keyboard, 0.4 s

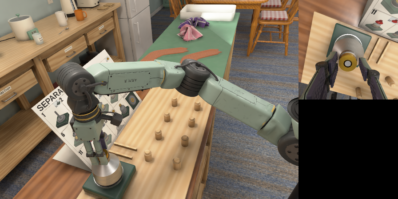R -186 488 403, 0 100 0, 5 0 100, 44. Base. Camera 648, -6 61 79, 100 9 0

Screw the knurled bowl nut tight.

> x24
